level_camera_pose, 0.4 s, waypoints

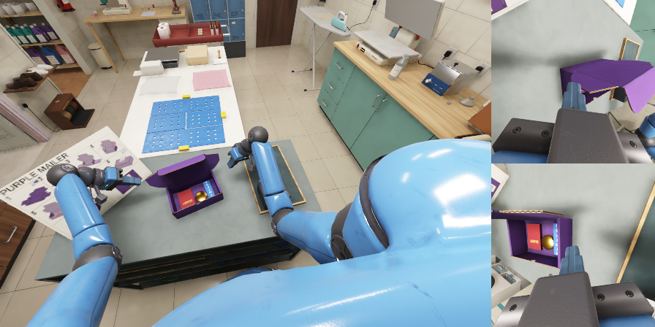R -76 668 497, -52 85 6, 72 41 56, 0. L -459 647 395, 54 77 35, 78 -61 13, 0. Base. Camera 819, -1 80 60, 100 1 0
R481667374448585506572541556000 L385662349554577535578439513000 B500500500

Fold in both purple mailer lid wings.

R474663389440578483560558554000
